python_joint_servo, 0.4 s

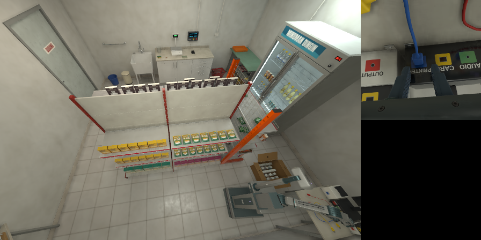R joints 22 49 1 79 71 21 -88, 795 -201 68, 75 8 -66, -10 100 1, 34. Torso joints 467. Base. Camera -1114 7 1804, 4 57 -82, 100 -4 2
arm.servo_j([0.384, 0.847, 0.025, 1.385, 1.239, 0.359, -1.541])
arm.gripper.move(0.034)
torso.move(0.467)
base.move(0.000, 0.000, 0.000)

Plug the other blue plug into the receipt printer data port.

arm.servo_j([0.407, 0.621, 0.105, 1.698, 1.279, 0.311, -1.647])
